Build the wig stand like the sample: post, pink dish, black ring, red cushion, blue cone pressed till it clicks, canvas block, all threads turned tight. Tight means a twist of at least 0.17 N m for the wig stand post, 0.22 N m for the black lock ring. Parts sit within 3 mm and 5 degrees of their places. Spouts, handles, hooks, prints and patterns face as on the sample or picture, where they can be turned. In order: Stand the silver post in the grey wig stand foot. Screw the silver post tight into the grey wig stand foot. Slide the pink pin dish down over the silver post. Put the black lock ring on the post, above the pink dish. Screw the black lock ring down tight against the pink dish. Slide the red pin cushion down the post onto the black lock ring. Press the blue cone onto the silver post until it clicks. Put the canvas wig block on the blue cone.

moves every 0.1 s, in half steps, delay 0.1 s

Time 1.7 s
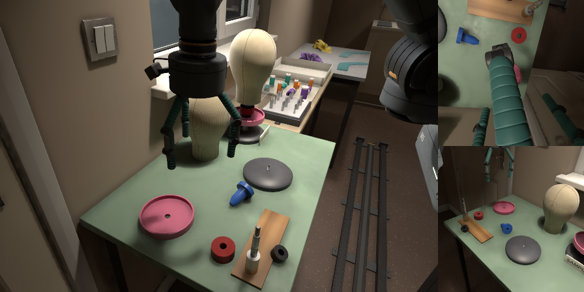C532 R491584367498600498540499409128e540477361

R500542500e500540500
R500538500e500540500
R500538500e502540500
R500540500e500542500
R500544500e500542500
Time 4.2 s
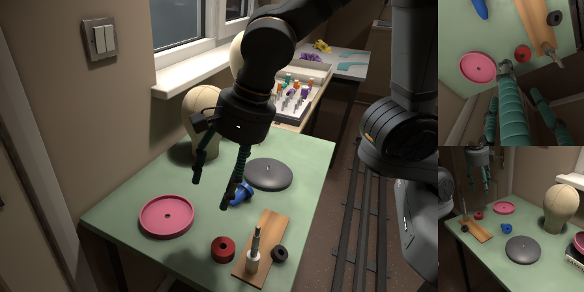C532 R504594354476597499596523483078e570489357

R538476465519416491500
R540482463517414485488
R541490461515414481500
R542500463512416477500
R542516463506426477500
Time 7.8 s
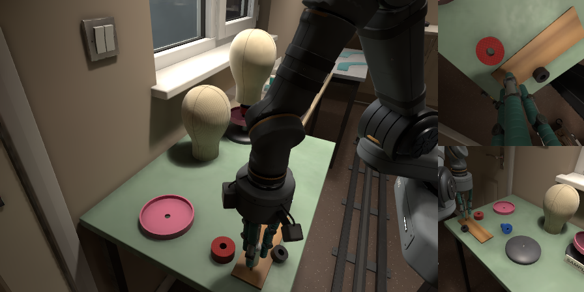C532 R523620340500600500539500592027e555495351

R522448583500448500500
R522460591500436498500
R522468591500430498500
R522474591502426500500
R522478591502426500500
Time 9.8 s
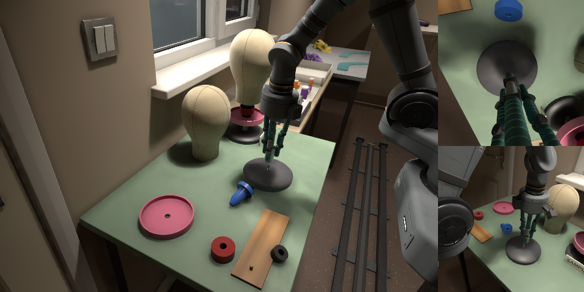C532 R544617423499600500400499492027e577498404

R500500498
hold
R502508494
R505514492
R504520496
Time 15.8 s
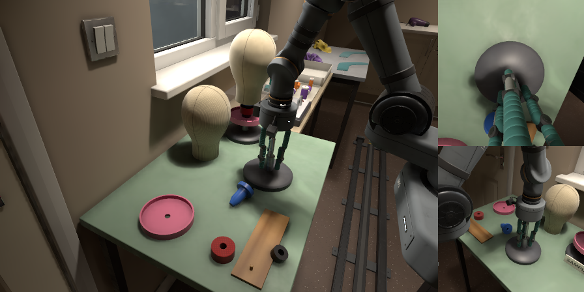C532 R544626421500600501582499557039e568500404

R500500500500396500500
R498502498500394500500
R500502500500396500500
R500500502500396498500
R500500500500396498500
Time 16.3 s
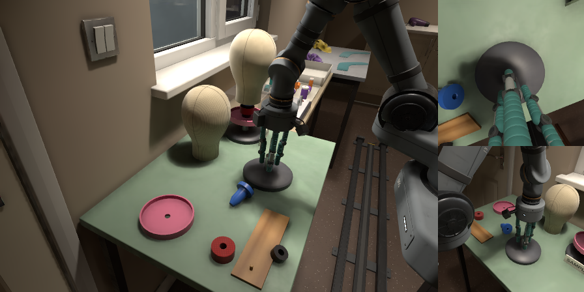C532 R545626421499600501507499600039e570501405

R500500498500394500500
R500500500500394500500
R500500502500396500500
R500500500500394498500
R500500500500394498500
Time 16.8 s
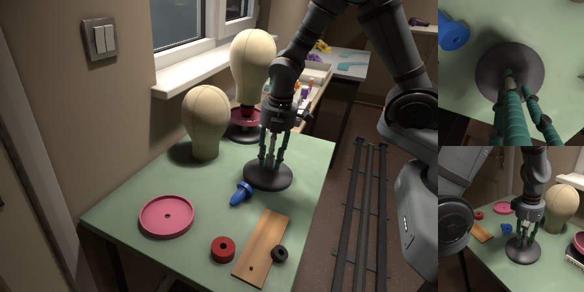C532 R545626422499600501415499553039e572502406

R500500500500396500500
R500500500500400500500
R500500500500418500500
R500500500500440500478
R500500500500468500500
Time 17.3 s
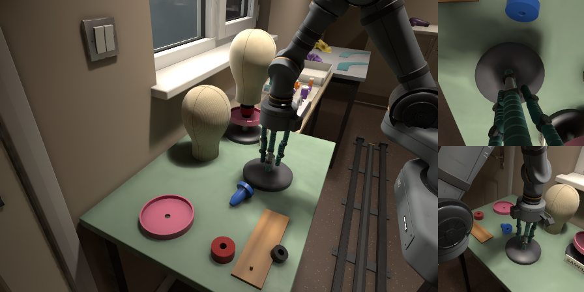C532 R545626421500600500405500469039e573502406

R500500500500494500500
R500500500500522500500
R500500500500548500500
R500500498500578500500
R500500498500600500500
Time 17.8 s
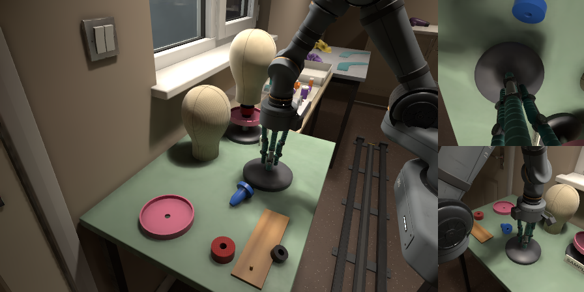C532 R545626422500600501403500477027e573502406

R500500498500610500500
R500500498500612500500
R500500498498614502500
R500500498498612502500
R500500498498612502500
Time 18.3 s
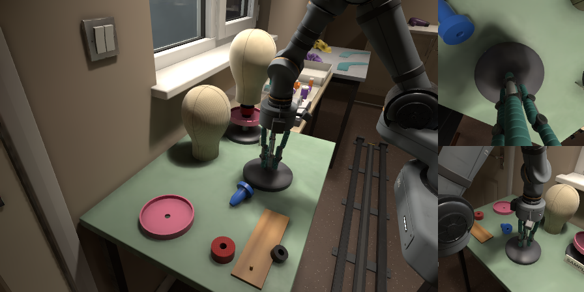C532 R545626422500600501428499569027e571501406

R500500498498612502500
R500500498500612502500
R500500498500612502500
R500500498498610502500
R500500498498612502500
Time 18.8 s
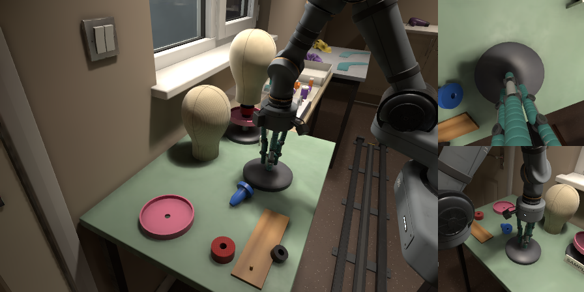C532 R545626422500600501534499594027e568501405

R500500498498612502500
R500500498500610502500
R500500498500612502500
R500500498500614502500
R500500498500612502500
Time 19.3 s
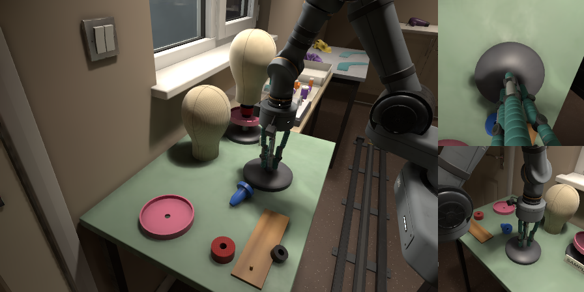C532 R545626422500600501596500528027e566500404

R500500498500610502500
R500500498500610502500
R500500498500610502500
R500500498500612502500
R500500498500612502500
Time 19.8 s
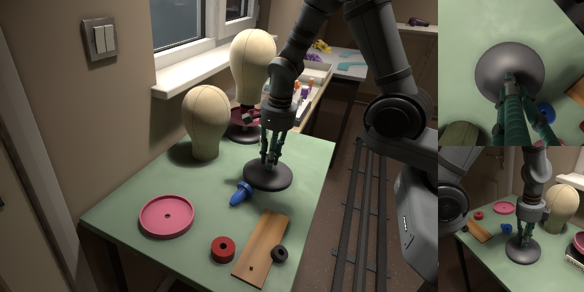C532 R545626422500600501564501423027e564500401

R500500498498610502500e500500500
R500500498498610502500
R500500498500612502500
R500500498500608502500
R500500498498588502500
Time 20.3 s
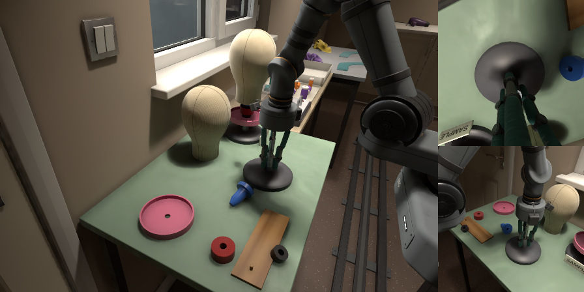C532 R545626422500600501466501406027e563500400

R500500498498564502500
R500500498500534500500
R500500498500512500500
hold
hold
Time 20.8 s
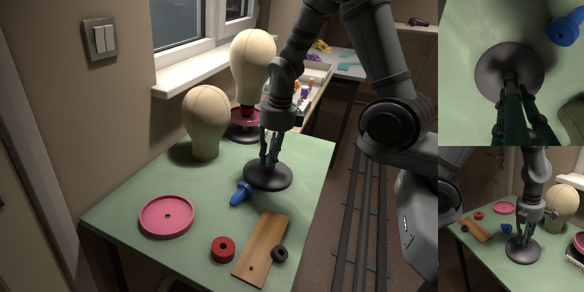C532 R545626422500600501432501427027e562500399

R500500498500498500512
R500500498500492500500
R500500498500474500500
R500500502500452500500
R500500502500424500500
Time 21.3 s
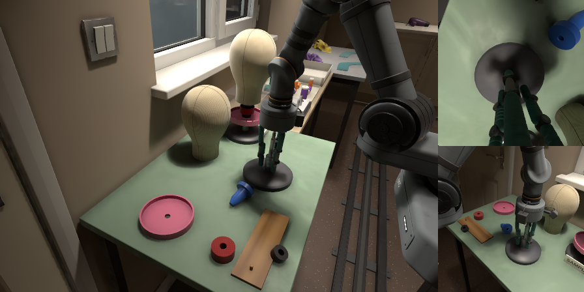C532 R545626421500600501438501422039e562500399

R500500502500402500500
R500500500500392500500
R500500500500388500500
R500500500500388500500
R500500500500390500500
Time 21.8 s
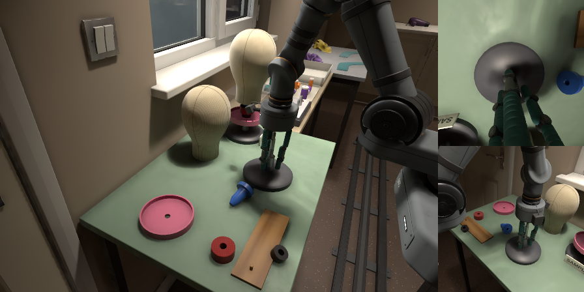C532 R545626421500600501532501405039e564500401

R500500500500388500500
R500500500500388500500
R500500500500388500500
R500500500500390498500
R500500500500388498500
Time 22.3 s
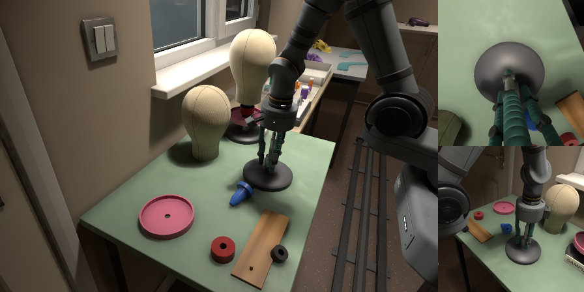C532 R545626421500600501598501481039e565500403

R500500500500390500500e515502509
R500500500500390500500
R502500500500390500500
R498500500500390500500
R498500500500390500500
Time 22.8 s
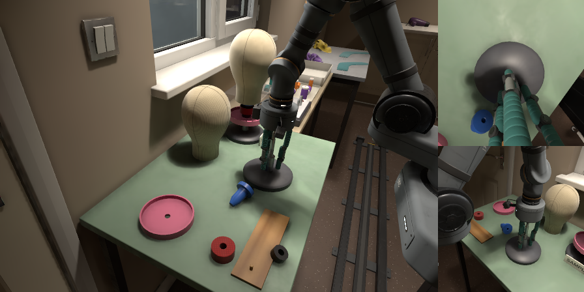C532 R545626421500600501574499568039e568500404

R500500500500388498500
R502500500500388498500
R500500500500390498500
R500500500500390500500
R500500500500388500500
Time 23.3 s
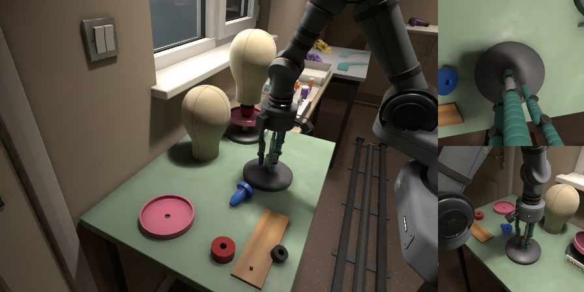C532 R545626421500600501478499598039e570501405

R500500500500388500500
R500500500500388498500
R500500500500390498500
R500500500500390500500
R500500500500392500500
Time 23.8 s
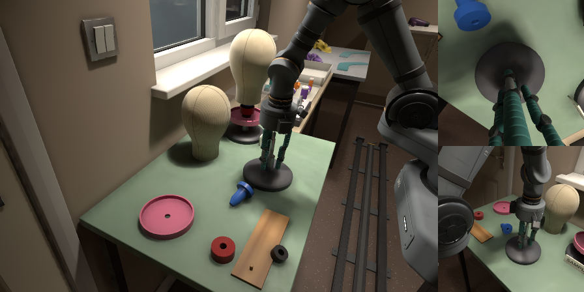C532 R545626421500600501405500530039e571502406

R500500500500412500500
R500500500500436500479
R500500500500468500500
R500500500500494500500
R500500500500522500500
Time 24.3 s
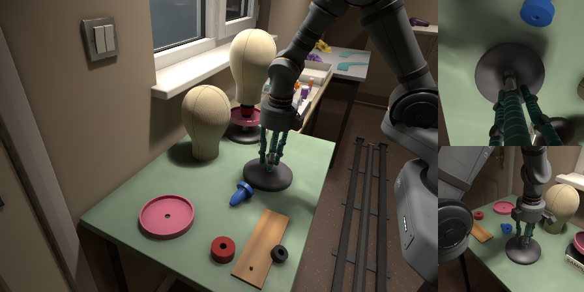C532 R545626421500600500408500462030e573502406

R500500500500548500500
R500500498500578500500
R500500498500600500500
R500500498498610500500
R500500498498612500500
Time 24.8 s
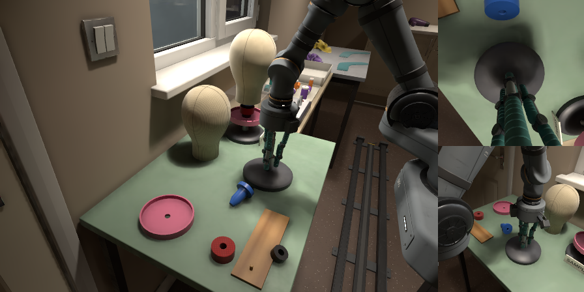C532 R545626422500600501403500524027e571502406

R500500498500612502500
R500500498500610502500
R500500498498612502500
R500500498498612502500
R500500498498612502500
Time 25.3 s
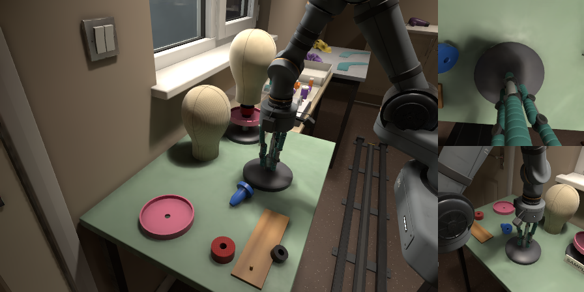C532 R545626422500600501463499593027e570501405

R500500498498612502500
R500500498498612502500
R500500498498612502500
R500500498498610502500
R500500498498612502500
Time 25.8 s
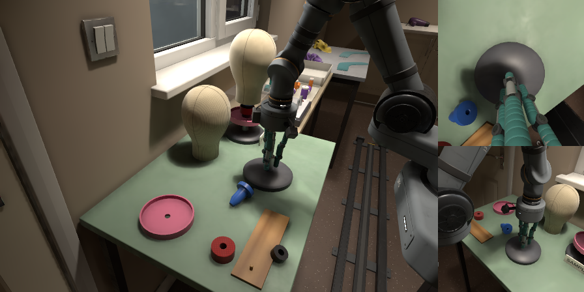C532 R545626422500600501562499579027e567501404

R500500498500612502500
R500500498500612500500e500500500
R500500498498612502500
R500500498498612502500
R500500498500614500500
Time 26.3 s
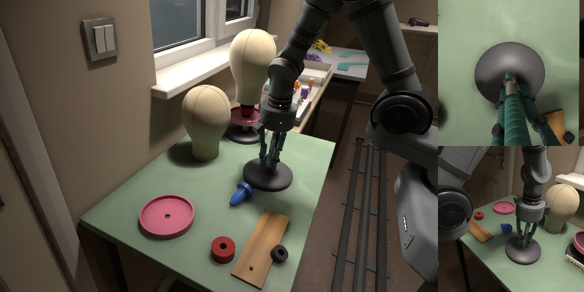C532 R545626422499600500597501476027e566500404

R500500498500612500500
R500500498500610500500
R500500498500610500500
R500500498500612502500
R500500498500610502500
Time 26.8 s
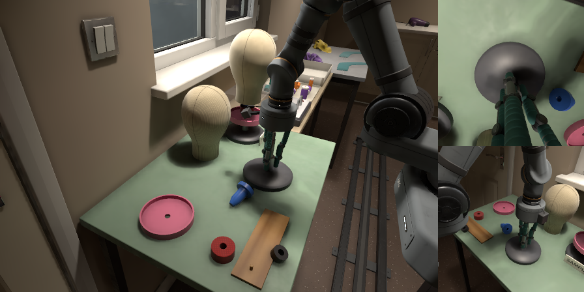C532 R545626422500600501537501407027e564500402

R500500498498612502500
R500500498498608502500
R500500498500588500500
R500500498500564500500
R500500498500534500500
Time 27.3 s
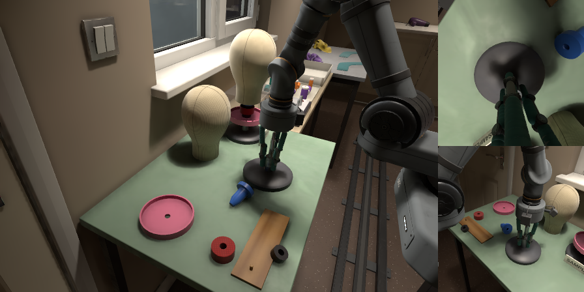C532 R545627422500600501444501417027e563500400

hold
hold
R500500498500498500512
R500500498500494500500
R500500500500476500500
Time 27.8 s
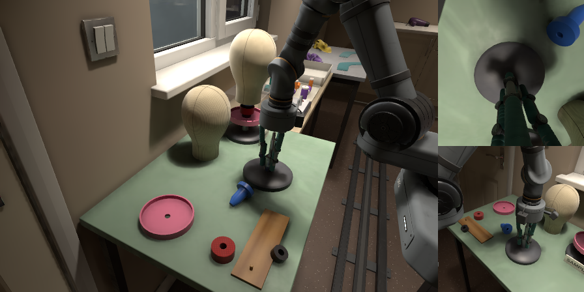C532 R545627421500600501432500427031e563500399

R500500502500456500500
R500500502500430500500
R500500500500408500500
R500500500500398500500
R500500500500394498500
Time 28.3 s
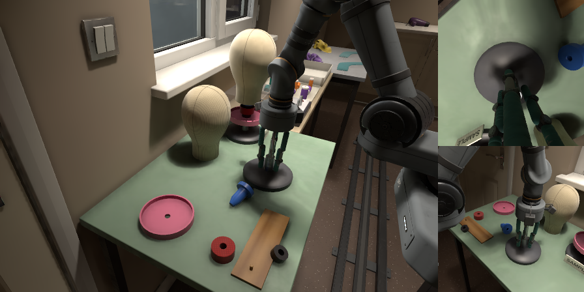C532 R545627421500600501476501403039e563500401

R500500500500396498500
R500500500500396500500
R500500500500396500500
R500500500500396500500
R500500500500398500500
